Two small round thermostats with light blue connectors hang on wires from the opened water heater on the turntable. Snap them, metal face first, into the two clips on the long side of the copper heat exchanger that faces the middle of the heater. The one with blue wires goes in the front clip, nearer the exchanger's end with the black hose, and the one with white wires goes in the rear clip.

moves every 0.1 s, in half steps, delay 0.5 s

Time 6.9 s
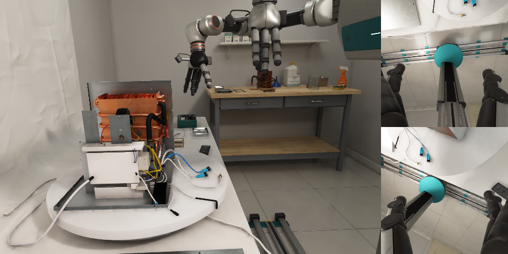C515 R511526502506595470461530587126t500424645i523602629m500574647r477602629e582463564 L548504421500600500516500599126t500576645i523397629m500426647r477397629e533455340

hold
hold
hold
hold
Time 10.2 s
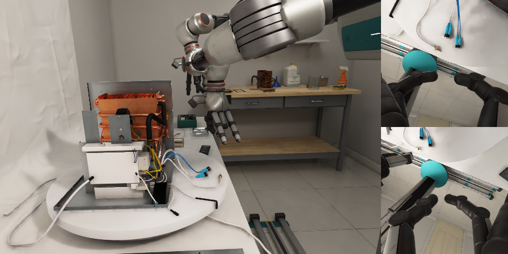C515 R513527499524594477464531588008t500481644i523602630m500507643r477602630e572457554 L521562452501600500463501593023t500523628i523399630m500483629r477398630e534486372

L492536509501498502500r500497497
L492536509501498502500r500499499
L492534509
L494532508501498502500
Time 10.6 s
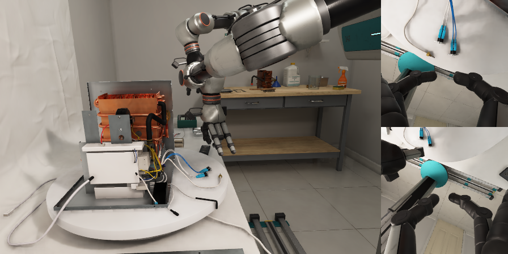C515 R513527499524594477464531588016t500482644i523601631m500515646r477601631e572457554 L518572455500600500461500592025t500523629i523397629m500481630r477400631e537491378

L494528508
L495516504498498501500
hold
hold
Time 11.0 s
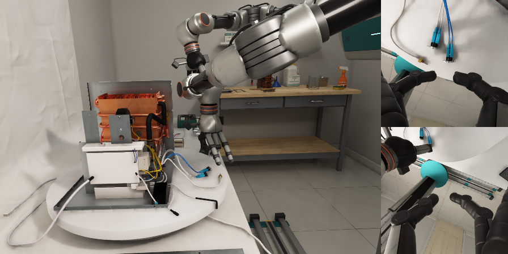C515 R513527499524594477464531588018t500481645i523600631m500517647r477600631e572457554 L516580458501600500460500591024t500522629i523397629m500480630r477398629e539495383

hold
L497512500
L496524498
L496528498500498500500
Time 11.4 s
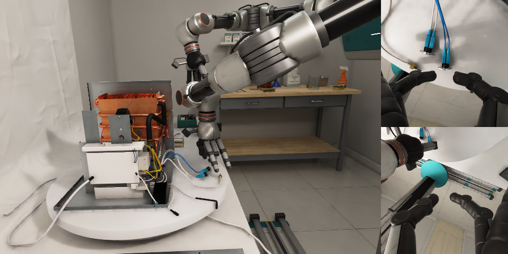C515 R513527499524594477464531588018t500481645i523600631m500517647r477600631e572457554 L514586459500600500458500591024t500522629i523397629m500480630r477397629e542498387

L496528498
L497528500
L500526500
L500522500
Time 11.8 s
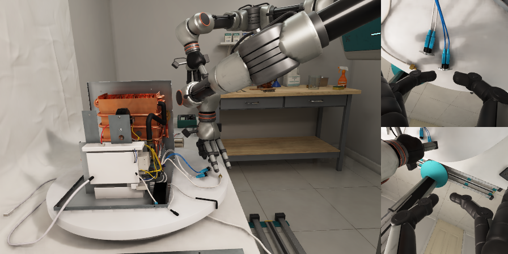C515 R513527499524594477464531588018t500481645i523600631m500517647r477600631e572457554 L514587459500600500458500591024t500522629i523397629m500480630r477397629e542498387

L500518500
L500510500
hold
Lt500498500m500502500
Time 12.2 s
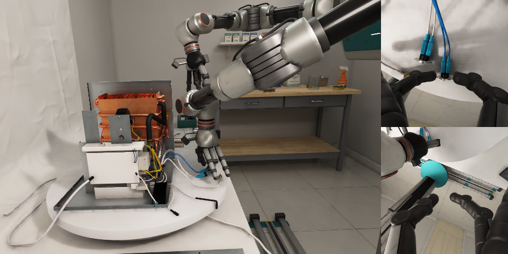C515 R513527499524594477464531588018t500481645i523600631m500517647r477600631e572457554 L513593459500600500457501591024t500522629i523397629m500480630r477397629e545501390

Lt500496500m500504500
hold
Lt500496501m500504501
Lm500504501
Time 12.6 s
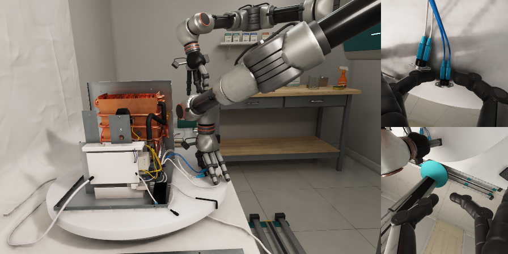C515 R513527499524594477464531588018t500481645i523600631m500517647r477600631e572457554 L513597459500600500457500590024t500522629i523397629m500480630r477397629e546503392

Lt500497501m500504501
Lt500497500m500505500
Lt500501499m500501499
Lt500499499i500502502m500504498r500503503
Lt500498498i500506505m500505497r500506505
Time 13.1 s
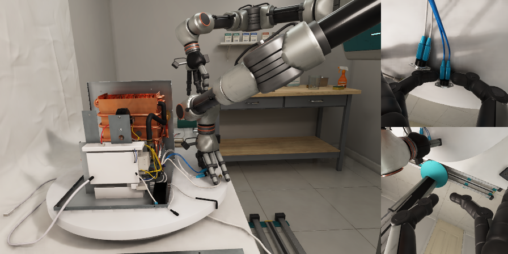C515 R513527499524594477464531588018t500481645i523600631m500517647r477600631e572457554 L513597459500600500457500590017t500518628i523397629m500484630r477397629e546503391

Li500506505r500506505
Lt500497499i500507505m500505498r500506505
Li500506505m500505498r500506505
hold
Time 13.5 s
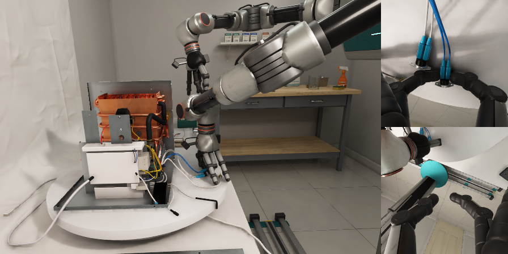C515 R513527499524594477464531588018t500481645i523600631m500517647r477600631e572457554 L513597459500600500457500590013t500517629i523397629m500487631r477397629e546503391

Lt500496499i500506505r500506505
Li500507505m500507497r500507505
L498496501t500493497i500508506m500511495r500508506
L498488501m500511494
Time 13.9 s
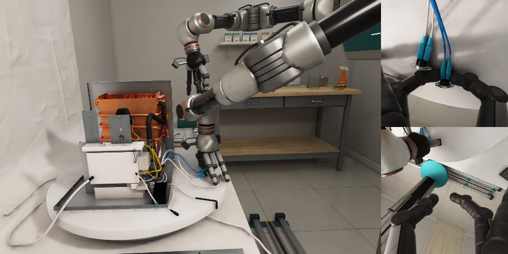C515 R513527499524594477464531588018t500481645i523600631m500517647r477600631e572457554 L513597459500600499457501590012t500517628i523401632m500487630r477400632e546503392

L498484501504500502500t500493497i500507505m500512494r500507505
L500480500504500502500i500506504r500507504
L499476498508498503500t500493497r500505503
L499472498514498507500i500504502r500505503
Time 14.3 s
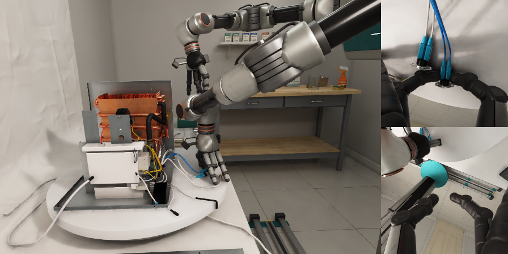C515 R513527499524594477464531588018t500481645i523600631m500517647r477600631e572457554 L513597459500600498457502590011t500516628i523402633m500487630r477402633e546503392

L500468497518498511500r500506503
L500464497520500511500i500503502r500505502
L497462497525500513500i500504502r500503502
R499502496 L496462495529498518500r500504502
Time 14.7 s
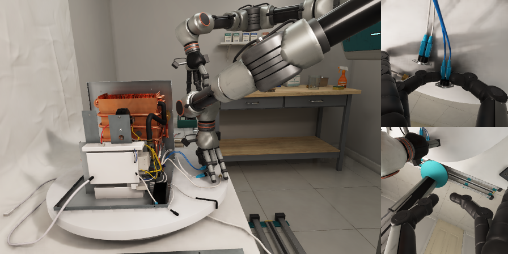C515 R513527499524594477464531588018t500481645i523600631m500517647r477600631e572457554 L513593459499600500457500590010t500516628i523410640m500488630r477411640e544501389

R493510477 L499466496530498519500i500501501
R486518456 L499470496531498518500i500502501r500501500
R481522445 L498472494531498518500i500501500r500501500
R481524442 L495474494531498518500i500498499r500501500
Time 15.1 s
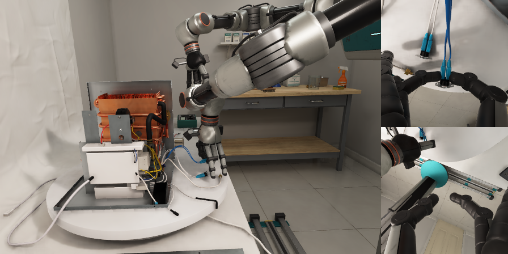C515 R513527499524594477464531588018t500481645i523600631m500517647r477600631e572457554 L513586459492599513457485589010t500516628i523415642m500488630r477418643e540499377

R483524444e475510459 L495476494531498518500i500500499
R482522446e471510454 L499478493531498518500
R484524445e473512454 L499480493531498518500i500501500
R484524445 L498484491530498519500i500503501
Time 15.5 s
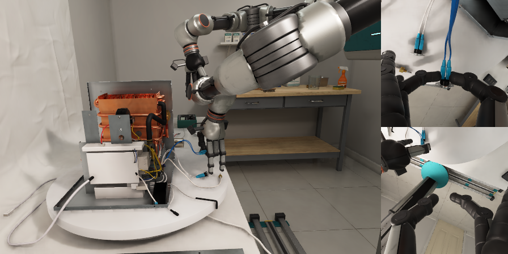C515 R512529494524594477464531588018t500481645i523600631m500517647r477600631e569459551 L512578459478591534460460582010t500516628i523417643m500488630r477421645e539498361

R482522446 L493482492530498519500
R482524446 L496488493531498518500
R481522445 L498490491533498519500e568566459
R484522445 L498494491531496521500e582578469
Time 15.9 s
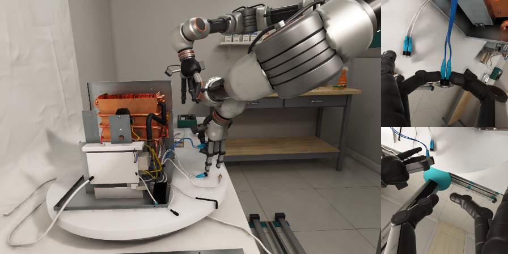C515 R507535481525594477464531588018t500481645i523600631m500517647r477600631e563461541 L511572458465577554466436569010t500516628i523419644m500488630r477422645e542500348

R484522445 L496498490531496521500e592582481
R482522449 L496500490530498519500e590576491
R489514469 L498502491518498511500e558548497
L497502497507498505500e525520502
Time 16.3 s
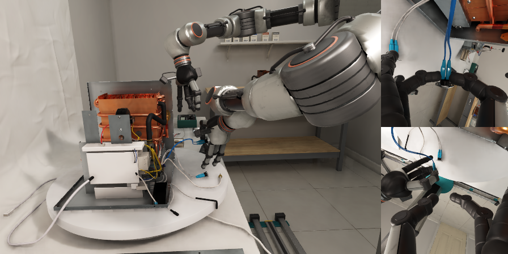C515 R504540469525594477464531588018t500481645i523600631m500517647r477600631e558465530 L510568457455557569475418552010t500516628i523421644m500488630r477422645e550509338

L498502501
hold
hold
R500500497
